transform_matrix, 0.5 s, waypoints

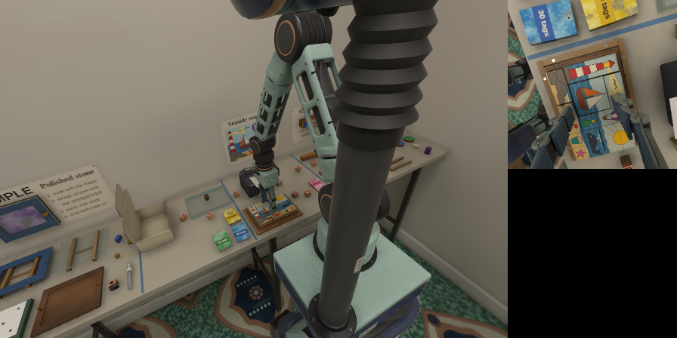R 396 24 863, 0 0 -100, 100 -1 0, 62. Base. Camera -217 312 1519, 76 -30 -58, -44 -89 -11
matrix: 0.012 1.000 0.002 0.396 1.000 -0.012 0.001 0.024 0.001 0.002 -1.000 0.863; gripper: 0.062
base: 0.000 0.000 0.000

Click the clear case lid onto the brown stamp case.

matrix: 0.013 1.000 -0.005 0.436 1.000 -0.013 -0.003 0.105 -0.003 -0.005 -1.000 0.903; gripper: 0.039
